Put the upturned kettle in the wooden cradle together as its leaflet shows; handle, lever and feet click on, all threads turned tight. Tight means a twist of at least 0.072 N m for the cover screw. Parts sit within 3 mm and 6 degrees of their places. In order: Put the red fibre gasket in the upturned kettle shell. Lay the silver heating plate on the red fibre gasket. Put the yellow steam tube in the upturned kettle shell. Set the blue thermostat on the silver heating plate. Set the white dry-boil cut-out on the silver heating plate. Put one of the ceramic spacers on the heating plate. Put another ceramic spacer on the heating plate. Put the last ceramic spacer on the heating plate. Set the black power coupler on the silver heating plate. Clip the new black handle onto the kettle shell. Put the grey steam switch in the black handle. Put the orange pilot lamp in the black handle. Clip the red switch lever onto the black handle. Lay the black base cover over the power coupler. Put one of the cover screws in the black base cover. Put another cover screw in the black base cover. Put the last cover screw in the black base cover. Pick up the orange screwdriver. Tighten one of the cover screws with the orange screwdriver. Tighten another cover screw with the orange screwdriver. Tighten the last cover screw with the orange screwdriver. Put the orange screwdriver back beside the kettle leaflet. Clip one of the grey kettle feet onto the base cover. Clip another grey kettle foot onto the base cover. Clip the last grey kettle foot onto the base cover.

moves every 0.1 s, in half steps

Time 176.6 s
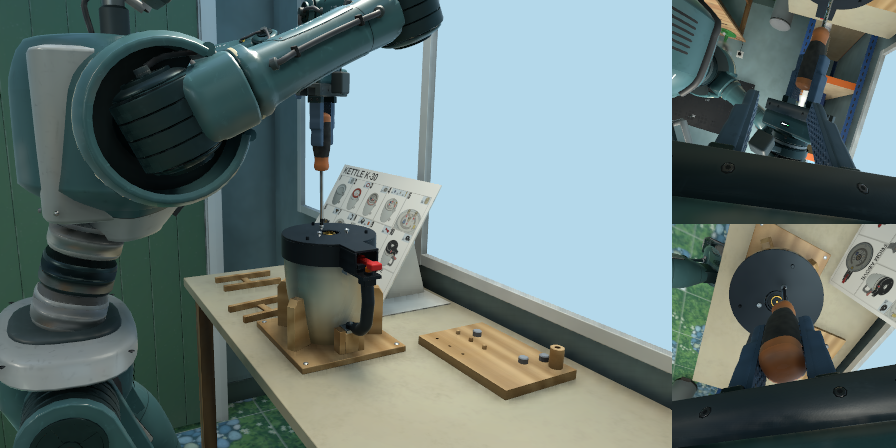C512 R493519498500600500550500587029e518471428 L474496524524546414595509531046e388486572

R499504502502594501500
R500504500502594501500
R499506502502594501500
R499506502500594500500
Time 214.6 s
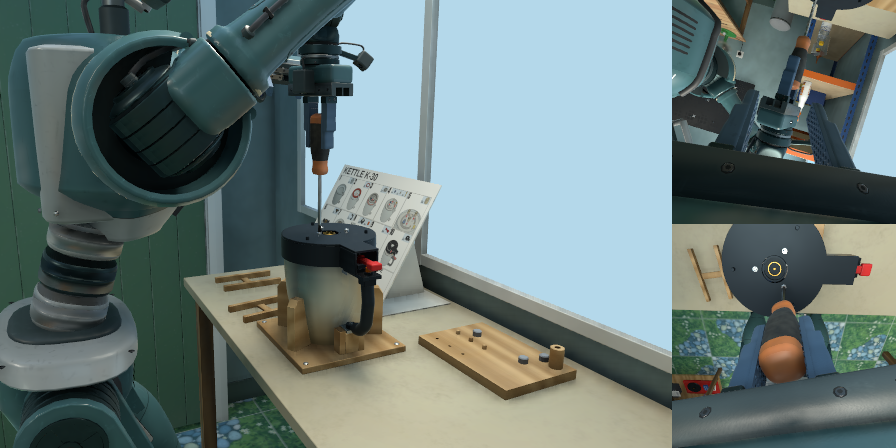C512 R493519484500600500561500420029e512454412 L474496524524546414595509531046e388486572

R500506500500594500500
R500508500500594500500
R500506500499594502500
R500506500499594502500
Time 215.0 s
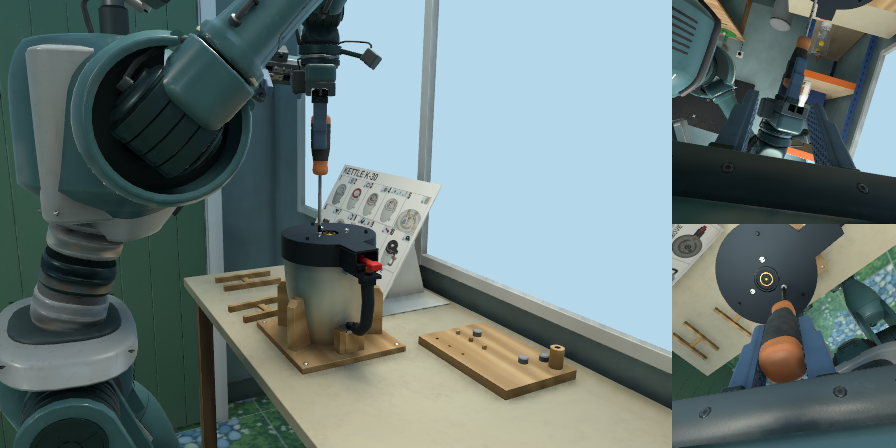C512 R493519484500600500496500400029e507448412 L474496524524546414595508531046e388486572

R500506500500596500500
R500506500500596500500
R500506500500594500500
R500506500499594502500
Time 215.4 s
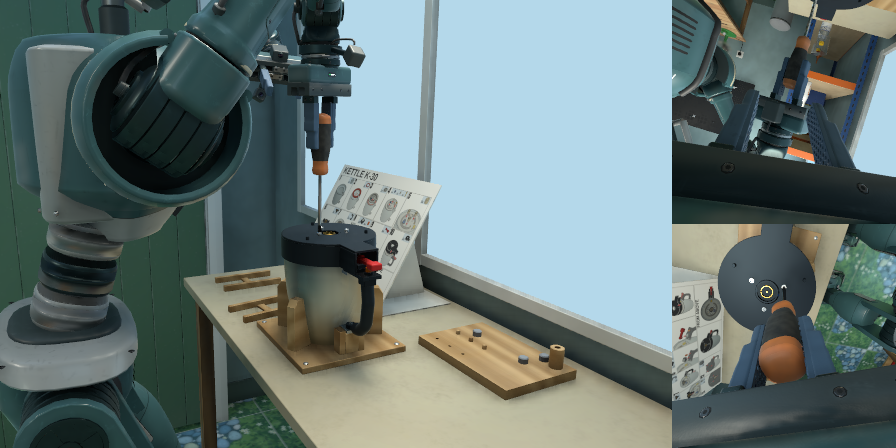C512 R493519484500600500433500426029e499443412 L474496524524546414595509531046e388486572

R500506500499594502500
R499506502500582500500
R497506500500548500500
R500506500500518500500
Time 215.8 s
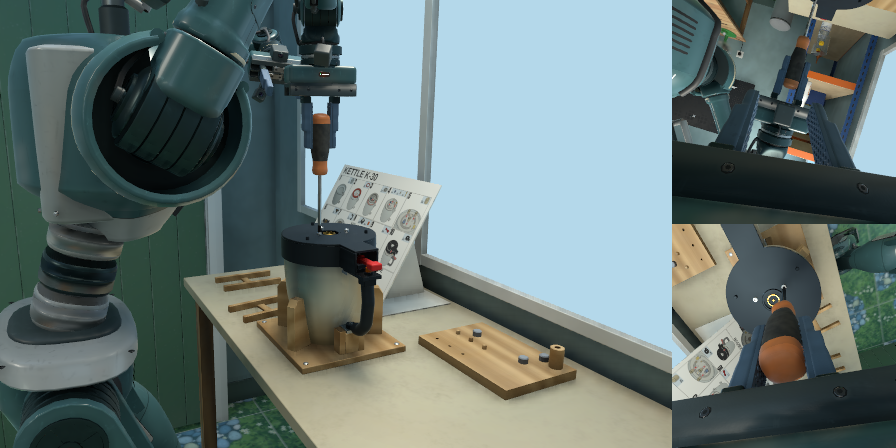C512 R493519484500600500404500471029e492438413 L474496524524546414595508531046e388486572

R500506500
hold
R500502500
R500496500499500502500
R500490500499486502500
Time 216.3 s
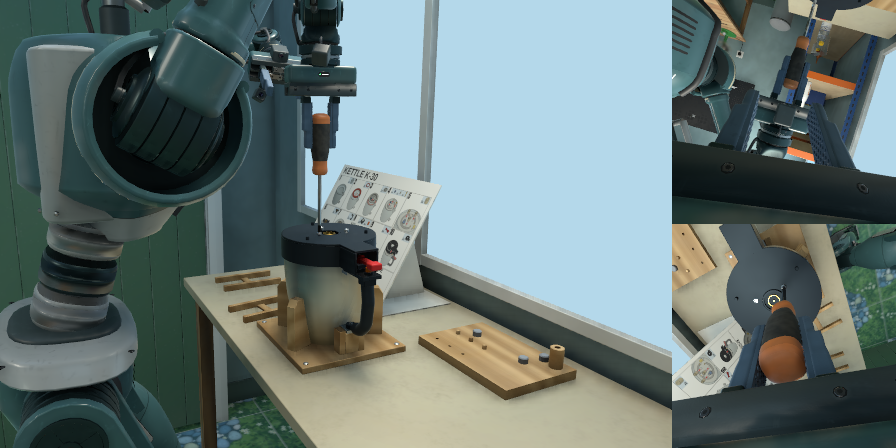C512 R493519484500600500404500473029e492438413 L475496524524546414595509531046e388486572

R500490500499444502500
R501494498500404500500
R503500500502388501500
R500500500502388501500
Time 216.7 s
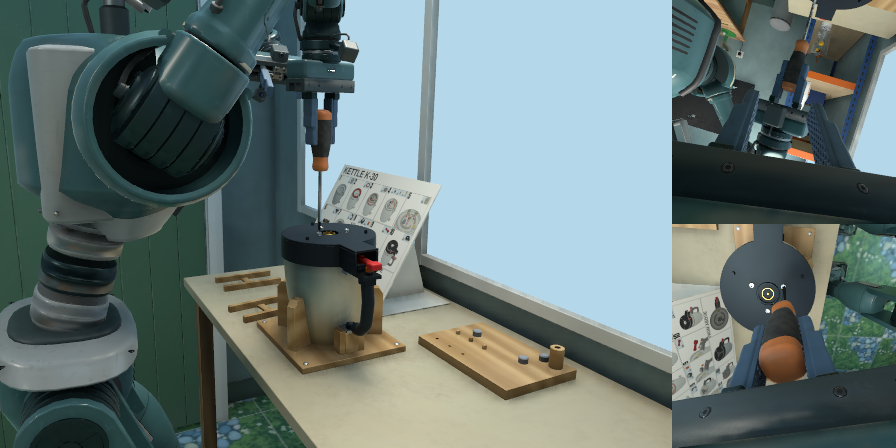C512 R493518484499600499436499423029e500443412 L475496524524546414595509531046e388486572

R499500502500388500500
R500500500501386498500e536530501
R500500500501386498500
R498500499500388500500
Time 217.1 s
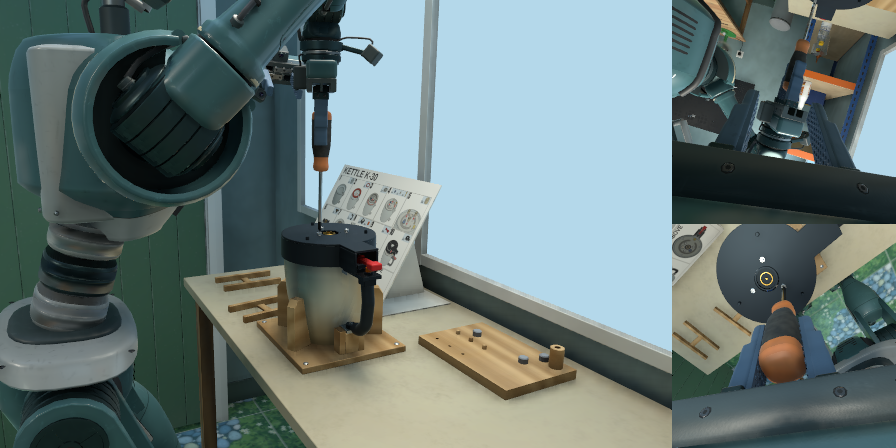C512 R493517484500600500515500401029e509450412 L475496524524546414595509531046e388486572

R500500500500388500500
R502500501502386501500
R500500500502386501500e526534503
R497500500500386500500
